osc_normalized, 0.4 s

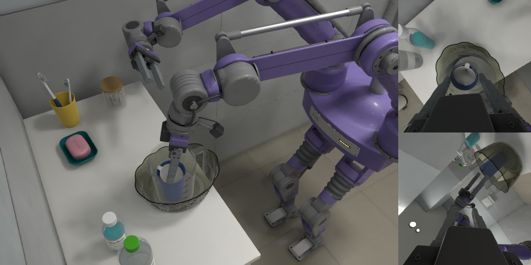R 587 -187 243, 18 98 2, -71 14 -69, 36. L 636 2 127, 20 -5 -98, -49 -87 -6, 70. Camera 831 492 827, -33 -59 -74, -87 49 0

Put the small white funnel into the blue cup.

[0.000, 0.000, 0.000, 0.000, 0.000, 0.000, 0.11, -0.108, 0.021, 0.275, 0.000, 0.000, 0.000, -1.00]
